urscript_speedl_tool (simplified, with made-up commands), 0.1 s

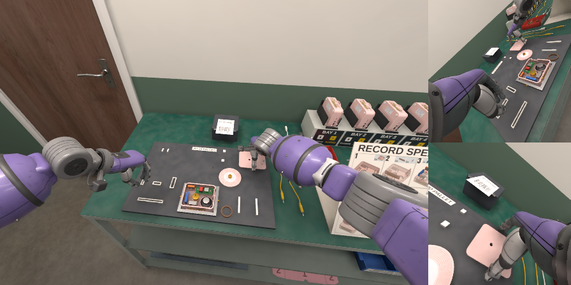R 162 587 504, 1 100 2, 11 -2 99, 96, tips 15 -11 123, 24 103 125, 6 105 126, -10 40 66. L -227 488 326, 0 100 -1, -58 0 -81, 12, tips 15 -33 124, 24 -61 125, 7 -60 126, -10 -40 66. Base. Head 5 45. Camera 623, 0 70 71, 100 0 0

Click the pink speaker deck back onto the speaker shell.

right: speedl(in_tool([-0.003, 0.004, 0.018, 0.00, 0.00, 0.00]), a=5)
right: rq_move(0)
right: set_thumb([0.000, 0.000, 0.000])
right: set_index([0.000, 0.000, 0.000])
right: set_middle([0.000, 0.000, 0.000])
right: set_ring([0.000, 0.000, 0.000])
left: speedl(in_tool([0.000, 0.000, 0.000, 0.00, 0.00, 0.00]), a=5)
left: rq_move(222)
left: set_thumb([0.000, 0.000, 0.000])
left: set_index([0.000, 0.000, 0.000])
left: set_middle([0.000, 0.000, 0.000])
left: set_ring([0.000, 0.000, 0.000])
set_base([0.000, 0.000, 0.00])
set_head([0.00, 0.00])
